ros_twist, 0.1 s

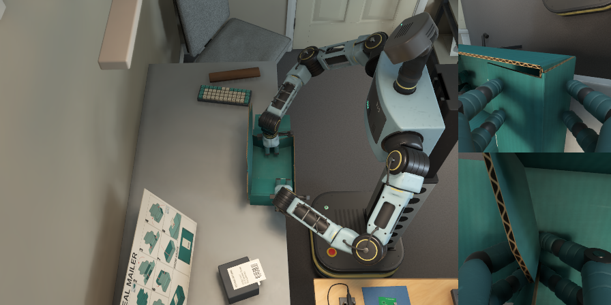R 439 -118 816, -6 -13 -99, -5 99 -13, 0, tips 19 -3 127, 19 10 129, -19 7 127, -19 -8 125. L 408 125 862, -3 -54 -84, 5 84 -54, 61, tips 18 38 131, 19 -39 131, -19 -39 131, -19 38 131. Base. Camera 530 951 2409, 4 -55 -83, -100 -1 -5

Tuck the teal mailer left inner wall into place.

right_twist: {linear: {x: 0.000, y: 0.000, z: 0.000}, angular: {x: 0.00, y: 0.00, z: 0.00}}
right_gripper: {position: 0.000}
right_thumb: {thumb_x: 0.000, thumb_y: 0.000, thumb_z: 0.000}
right_index: {index_x: 0.000, index_y: 0.000, index_z: 0.000}
right_middle: {middle_x: 0.000, middle_y: 0.000, middle_z: 0.000}
right_ring: {ring_x: 0.000, ring_y: 0.000, ring_z: 0.000}
left_twist: {linear: {x: 0.000, y: 0.000, z: 0.000}, angular: {x: 0.08, y: 0.01, z: 0.00}}
left_gripper: {position: 0.058}
left_thumb: {thumb_x: 0.000, thumb_y: -0.030, thumb_z: 0.000}
left_index: {index_x: 0.000, index_y: 0.000, index_z: 0.000}
left_middle: {middle_x: 0.000, middle_y: 0.000, middle_z: 0.000}
left_ring: {ring_x: 0.000, ring_y: -0.028, ring_z: -0.007}
cmd_vel: {linear: {x: 0.000, y: 0.000}, angular: {z: 0.00}}
